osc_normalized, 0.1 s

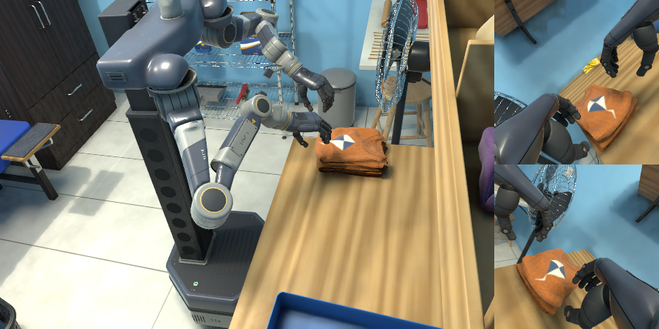R 418 -69 145, 24 15 -96, 88 38 28, 40, tips 15 19 124, 21 75 125, 4 74 125, -12 75 122, -28 77 110. L 417 101 145, 24 -15 -96, -88 38 -28, 40, tips 15 -19 124, 21 -75 125, 4 -74 125, -13 -75 122, -28 -77 109. Base. Camera 512 -1058 922, -23 72 -65, 97 20 -12

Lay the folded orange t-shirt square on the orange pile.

[-0.006, -0.032, 0.057, -0.009, 0.046, 0.006, 0.16, 0.000, 0.000, 0.000, 0.000, 0.000, 0.000, 0.000, 0.000, 0.000, 0.000, 0.000, 0.000, 0.000, 0.000, 0.000, -0.007, 0.032, 0.054, 0.010, 0.048, -0.007, 0.16, 0.000, 0.000, 0.000, 0.000, 0.000, 0.000, 0.000, 0.000, 0.000, 0.000, 0.000, 0.000, 0.000, 0.000, 0.000, 0.000, 0.000, 0.000]
